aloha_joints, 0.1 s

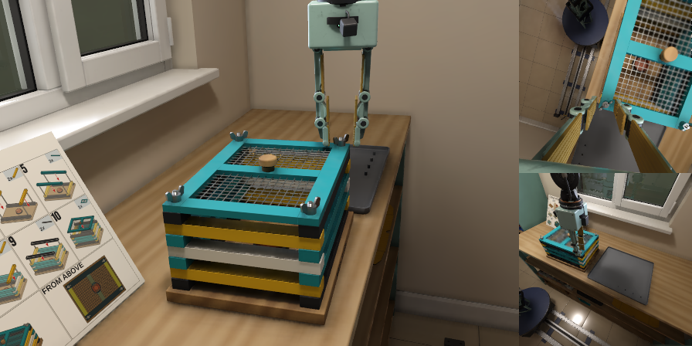R joints 25 35 118 0 28 -154, 628 -286 204, 0 0 -100, 77 63 0, 44. Torso joints 252. Base. Camera 31 433 492, 71 -60 -37, -66 -75 -5
[0.444, 0.605, 2.057, -0.007, 0.481, -2.694, 0.25, 0.252, 0.000, 0.000, 0.000]

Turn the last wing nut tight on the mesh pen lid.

[0.444, 0.605, 2.058, -0.008, 0.479, -2.930, 0.02, 0.252, 0.000, 0.000, 0.000]
